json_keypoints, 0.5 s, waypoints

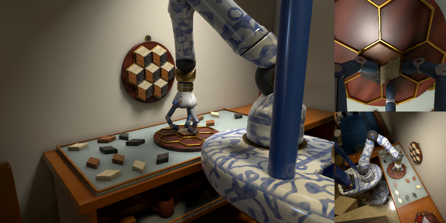R 440 1 41, 0 4 -100, 100 2 0, 43, tips 0 -31 133, 25 15 132, -24 15 133. Base. Camera -343 622 374, 79 -55 -25, -58 -82 -3
{"arm": {"points": [440.4, -4.8, 161.3, 408.7, -0.1, 41.5, 471.4, 1.1, 41.4], "thumb": [0.0, -30.6, 132.7], "index": [24.7, 15.0, 132.5], "middle": [-24.4, 15.0, 133.0]}, "base": [0.0, 0.0, 0.000]}

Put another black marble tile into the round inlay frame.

{"arm": {"points": [439.9, -5.4, 174.3, 405.9, -0.7, 54.5, 473.2, 0.6, 54.4], "thumb": [0.0, -32.2, 132.7], "index": [26.6, 15.8, 132.4], "middle": [-26.4, 15.9, 133.0]}, "base": [0.1, 0.0, 0.000]}
